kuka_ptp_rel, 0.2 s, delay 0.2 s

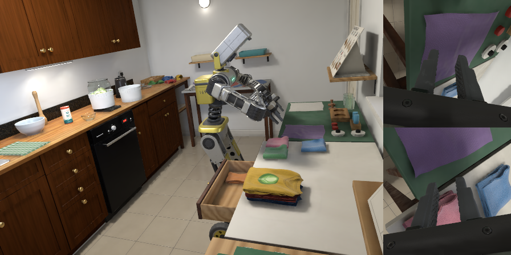R joints 64 31 -91 131 26 -96 18, 383 -57 916, 61 6 -79, 78 -22 58, 24. L joints 26 69 -55 139 26 -55 156, 382 185 904, 61 -29 -73, 76 -5 65, 24. Torso joints 434. Base. Camera 478 -1814 1501, -34 89 -31, 94 31 -14

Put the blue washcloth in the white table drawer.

R: PTP_REL {A1 0.40, A2 1.09, A3 2.66, A4 -1.32, A5 4.06, A6 0.28, A7 1.98}
R: GRIP(31.2)
L: PTP_REL {A1 0.04, A2 0.02, A3 0.02, A4 0.03, A5 0.06, A6 -0.03, A7 -0.01}
